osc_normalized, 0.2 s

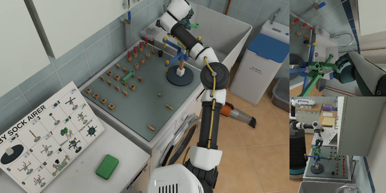R 303 -822 1206, -44 -32 -84, 56 -83 2, 9, tips 15 35 124, 24 59 125, 6 59 125, -10 42 56, -22 42 51. Base. Camera 97 148 1901, 25 -56 -79, -91 -40 0

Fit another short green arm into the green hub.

[-0.195, -0.059, -0.060, 0.007, 0.015, -0.141, 1.00, 0.000, 0.000, 0.000, 0.000, 0.000, 0.000, 0.000, 0.000, 0.000, 0.000, 0.000, 0.000, 0.000, 0.000, 0.000, 0.000, 0.000, 0.000]
